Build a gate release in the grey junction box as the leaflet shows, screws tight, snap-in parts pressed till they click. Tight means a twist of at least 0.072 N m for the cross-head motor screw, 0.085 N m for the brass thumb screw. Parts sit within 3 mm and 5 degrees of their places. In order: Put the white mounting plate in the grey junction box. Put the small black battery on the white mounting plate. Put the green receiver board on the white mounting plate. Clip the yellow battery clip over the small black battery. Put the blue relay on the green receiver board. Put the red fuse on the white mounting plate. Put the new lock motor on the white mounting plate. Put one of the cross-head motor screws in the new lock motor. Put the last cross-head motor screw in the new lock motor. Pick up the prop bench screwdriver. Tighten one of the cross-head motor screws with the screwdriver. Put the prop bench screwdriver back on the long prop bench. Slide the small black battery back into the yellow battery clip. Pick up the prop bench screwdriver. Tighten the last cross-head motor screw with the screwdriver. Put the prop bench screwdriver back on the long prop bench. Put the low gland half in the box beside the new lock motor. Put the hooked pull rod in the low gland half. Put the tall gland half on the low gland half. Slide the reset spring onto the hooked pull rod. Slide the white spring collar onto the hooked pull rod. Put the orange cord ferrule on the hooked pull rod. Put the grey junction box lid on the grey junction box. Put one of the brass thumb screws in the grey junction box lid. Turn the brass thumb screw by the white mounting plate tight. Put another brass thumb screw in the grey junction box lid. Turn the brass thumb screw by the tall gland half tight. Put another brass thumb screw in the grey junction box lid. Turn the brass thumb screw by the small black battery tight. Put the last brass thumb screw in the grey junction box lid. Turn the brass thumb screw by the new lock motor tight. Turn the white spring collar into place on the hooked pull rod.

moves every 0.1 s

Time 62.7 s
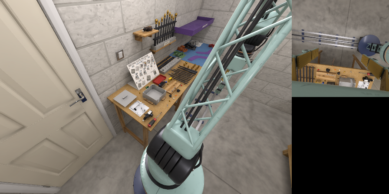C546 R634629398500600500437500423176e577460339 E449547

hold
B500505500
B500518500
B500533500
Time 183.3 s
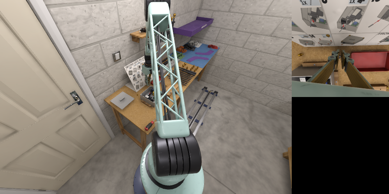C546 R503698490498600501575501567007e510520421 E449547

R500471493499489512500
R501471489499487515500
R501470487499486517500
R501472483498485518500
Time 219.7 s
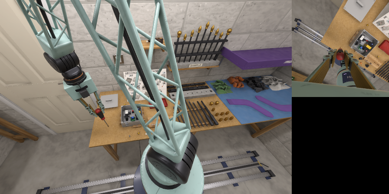C546 R423637347508600496580496560032e468452316 E449547

R502503502504488508500
R500502501502493504500
hold
hold
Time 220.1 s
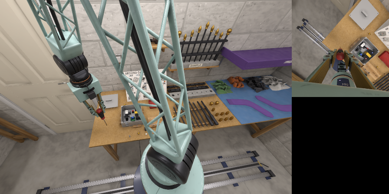C546 R424638348500600500572500569032e472450314 E449547

hold
R504494504501503500500
R510489511500506500500
R519488520500508500500
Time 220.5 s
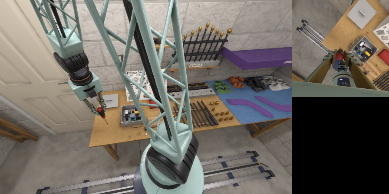C546 R425636349500600501574500567032e475449314 E449547

R525490530500509500500
R530493535500509499500
R533498537501509498500
R533505538502510498500
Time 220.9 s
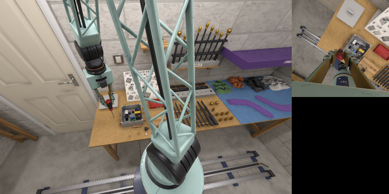C546 R436632362498600498582503557032e483448320 E449547

R533509536502510497500
R527515529502510497500
R519521521503509497500
R509524511503505498500
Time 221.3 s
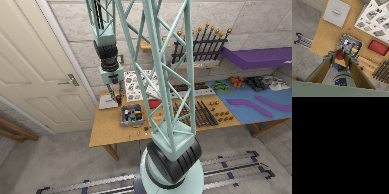C546 R449639377499600499591502542032e484451331 E449547

R503524503
R500521499
R500517499
R500509499
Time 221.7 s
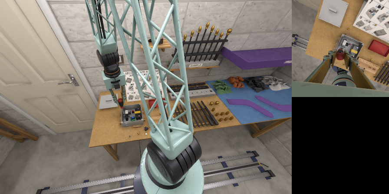C546 R450648378500600500591500541032e479455339 E449547

hold
hold
R500500500
hold
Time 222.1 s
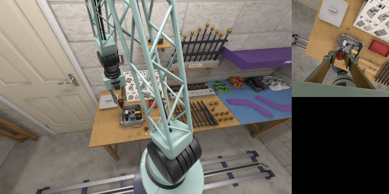C546 R450648378500600501591500541032e478456339 E449547

hold
R500503500
R500506500
R500507500
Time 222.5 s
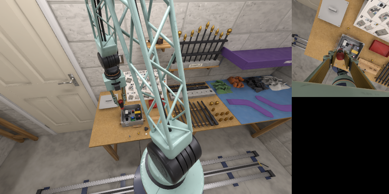C546 R450650378500600500591500541032e477457340 E449547

R500505500
R500504500
R500504500
hold
R500503500
hold
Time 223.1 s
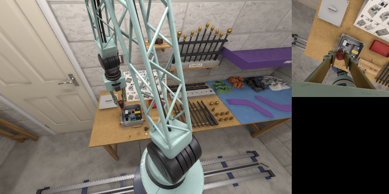C546 R450652378500600501591500541032e476457342 E449547

hold
R500503500500517500500
R500503500500535500500
R500503500500541500500
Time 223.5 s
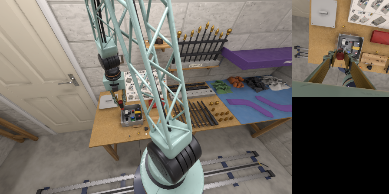C546 R450652378500600501600500509032e476458342 E449547

R500503500500541500500
R500503500500540500500
R500503500500540500500
R500502500500540500500
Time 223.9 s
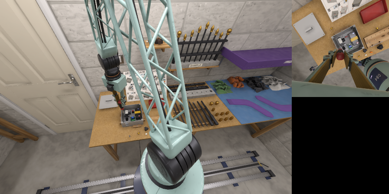C546 R450652378500600500586500450032e476458342 E449547

R500502500500541500500
R500502500500541500500
R500502500500541500500
R500502500500540500500
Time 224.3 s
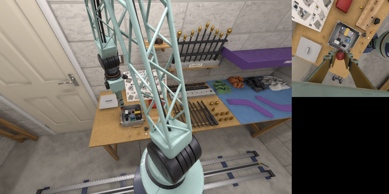C546 R450652378500600500540500409032e476458342 E449547

R500502500500540500500
R500502500500541500500
R500502500500540500500
R500502500500540500500
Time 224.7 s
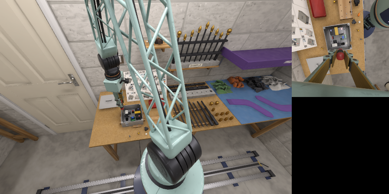C546 R450652378500600500480500402032e476458342 E449547

R500502500500541500500
R500502500500541500500
R500502500500540500500
R500502500500536500500
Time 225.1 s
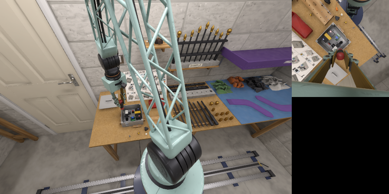C546 R450652378500600500427500431032e476458342 E449547

R500502500500522500500
hold
hold
R500502500500503500500
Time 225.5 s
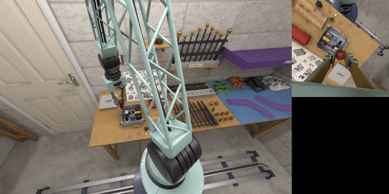C546 R450652378500600500419500441032e476458342 E449547

R500502500500517500500
R500502500500532500500
R500502500500539500500
R500502500500541500500
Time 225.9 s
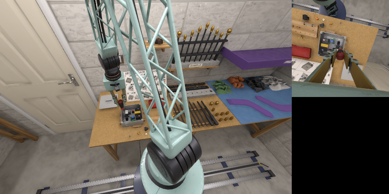C546 R450652378500600500401500486032e476458342 E449547

R500502500500541500500
R500502500500540500500
R500502500499540500500
R500502500499540501500
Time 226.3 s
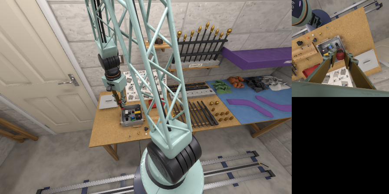C546 R450652378500600500411500546032e476458342 E449547

R500502500500541500500
R500502500500541500500
R500502500500541500500
R500502500500539500500
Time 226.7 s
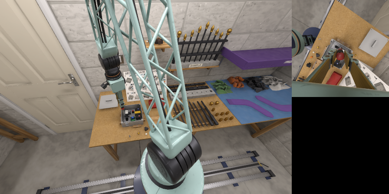C546 R450652378500600500454500589032e476458342 E449547

R500502500500539500500
R500502500500539500500
R500502500500538500500
R500502500500538500500
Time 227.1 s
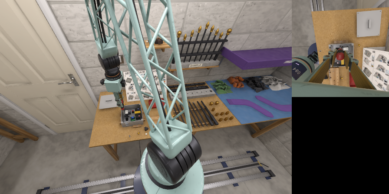C546 R450652378500600500511500599032e476458342 E449547

R500502500500539500500
R500502500500539500500
R500502500500538500500
R500502500500527500500
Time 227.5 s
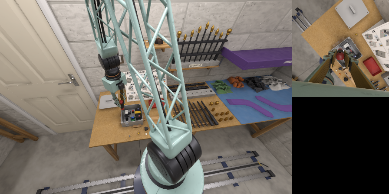C546 R450652378500600500563500578032e476458342 E449547

R500502500500511500500
hold
hold
R500502500500496500500
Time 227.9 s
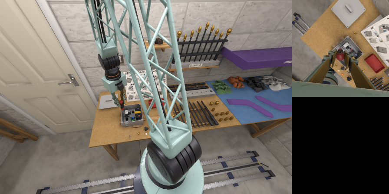C546 R450652378500600500566500575032e476458342 E449547

R500502500500493500500
R500500500500495500500
R500498500
hold
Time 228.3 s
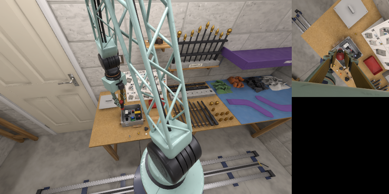C546 R450652378500600500562500579032e476458342 E449547

R500498500501497500500
R500499500501483500500
R500499500500468500500
R500500500500462500500
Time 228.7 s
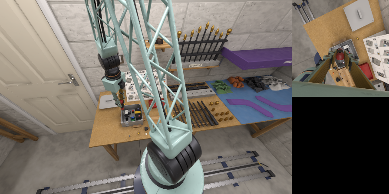C546 R450651378500600501533499595032e477457341 E449547

R500500500500462500500
R500500500500462500500
R500500500500461500500
R500500500500461500500
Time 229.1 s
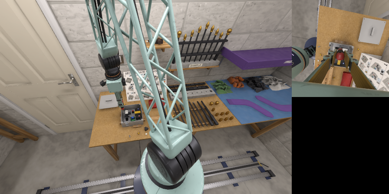C546 R450651378499600500474499597032e477457342 E449547

R500499500500461500500
R500499500500461500500
R500500500500461500500
R500500500500462499500
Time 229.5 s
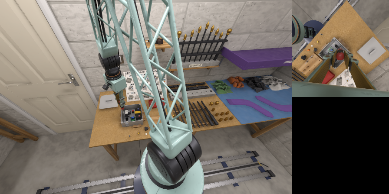C546 R450651378499600500424499565032e477457342 E449547

R500500501500461499500
R500500500500461500500
R500500500500461500500
R500500500500461500500
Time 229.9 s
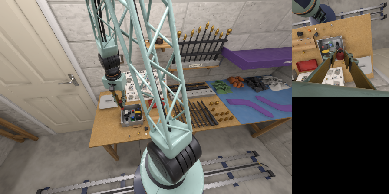C546 R450651378500600500401500510032e477457342 E449547

R500500500500461500500
R500500500500461500500
R500500500500460500500
R500500500500465500500
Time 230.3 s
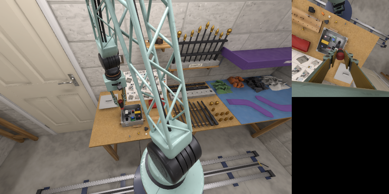C546 R450651378500600500412500452032e477457342 E449547

R500500500500481500500
hold
R500500500500499499500
hold
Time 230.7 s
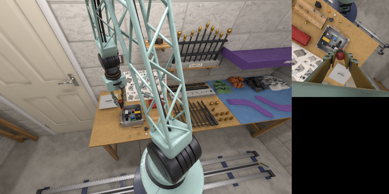C546 R450651378500600500418500442032e476458342 E449547

hold
R500500500500482500500
R501500500500465500500
R500499500500459500500
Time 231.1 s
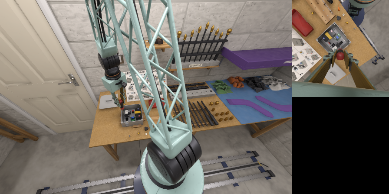C546 R450651378500600500443500418032e476458342 E449547

R500499500500459500500
R500500500500460500500
R500500500500460500500
R500500500500459500500
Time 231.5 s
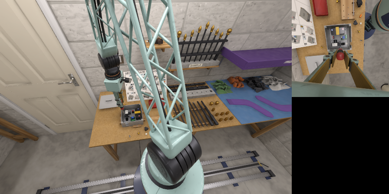C546 R450651378500600500502500400032e476458342 E449547

R500500500500459500500
R500500500500460500500
R500500500500460500500
R500500500500459500500
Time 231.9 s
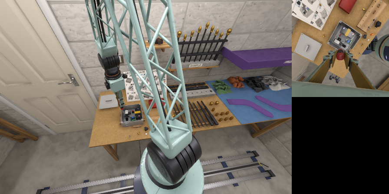C546 R450651378500600500560500420032e476458342 E449547

R500500500500462500500
R500499500501477500500
R500500500501493500500
R500502500500499500500
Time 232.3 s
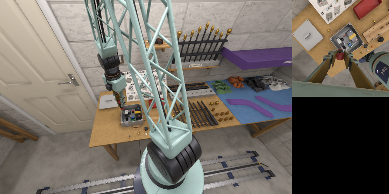C546 R450652378500600501580500441032e476457342 E449547

R500504500500502500500
R500504500500517500500
R500503500500532500500
R500503500500539500500
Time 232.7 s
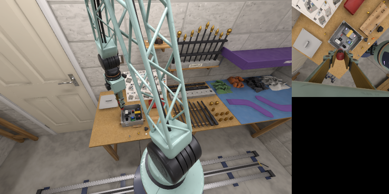C546 R450652378500600500564500423032e476458342 E449547

R500503500500540500500
R500503500500540500500
R500503500500540500500
R500503500500540500500
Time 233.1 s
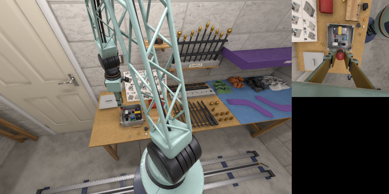C546 R450652378500600500501500400032e476458342 E449547

R500503499500541500500
R500503500499541500500
R500503500499540500500
R501503500500540500500
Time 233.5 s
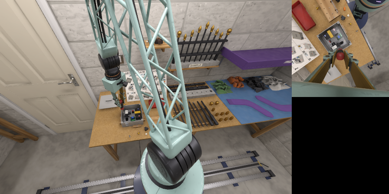C546 R450652378500600500443500418032e476458343 E449547

R501503500500540500500
R500503500500540500500
R500503500500540500500
R500503500500540500500
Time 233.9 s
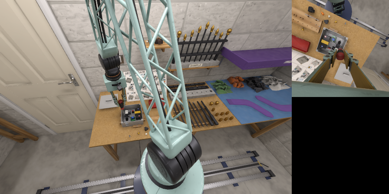C546 R450652378500600500409500459032e476458343 E449547

R500503500499540500500
R500503500499541500500
R500503499500541500500
R500503499500540500500
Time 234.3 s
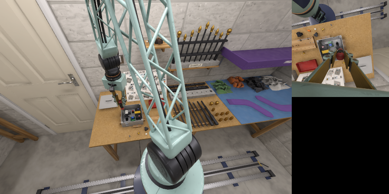C546 R450652378500600500402500519032e476458342 E449547

R500503500500540500500
R500503500499540500500
R500503500500540501500
R500503499500541501500
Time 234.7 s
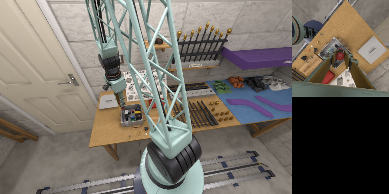C546 R450652378500600500436499577032e476458342 E449547

R500503500500541500500
R500503500500540500500
R500503500500540500500
R500503500500540500500
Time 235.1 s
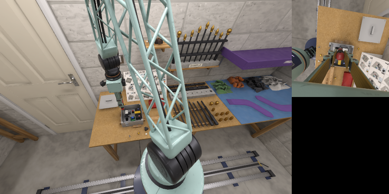C546 R450652378500600500492500600032e476458342 E449547

R500503500500540500500
R500503500500540500500
R500503500501541500500
R500503500500541500500
